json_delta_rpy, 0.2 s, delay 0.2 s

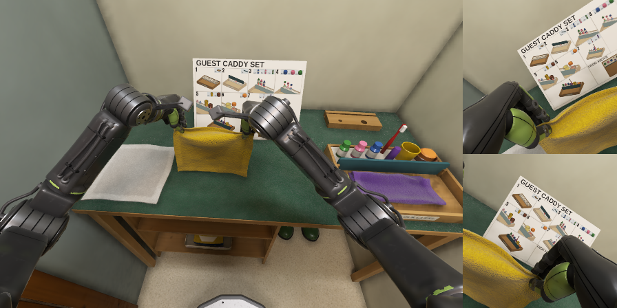R 559 -39 195, 24 12 -96, 97 -5 23, 2, tips 15 29 124, 21 47 124, 4 46 125, -12 47 121, -28 49 109. L 578 148 202, 21 -15 -97, -98 4 -21, 2, tips 16 -28 124, 23 -44 124, 4 -46 125, -13 -47 121, -28 -49 109. Base. Head 0 48. Camera 102 1 601, 67 0 -75, 0 -100 0

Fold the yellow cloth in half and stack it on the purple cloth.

{"right": {"position": {"x": 8.1, "y": -9.9, "z": 16.1}, "rotation": {"roll": -0.3, "pitch": -1.4, "yaw": 2.4}, "grip": 0.00}, "left": {"position": {"x": 0.2, "y": -10.5, "z": 17.0}, "rotation": {"roll": -0.1, "pitch": -1.5, "yaw": 2.3}, "grip": 0.00}}
